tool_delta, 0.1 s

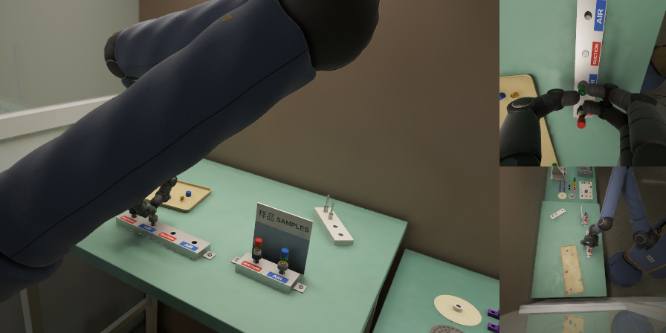R -185 444 797, 0 100 1, -50 1 -87, 6, tips 0 -16 159, 15 14 160, -15 11 159. Base. Camera 501, 3 37 93, 100 -9 0

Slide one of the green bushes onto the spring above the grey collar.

R500497487500500501509t500494500i500506500m500507500 B500500500
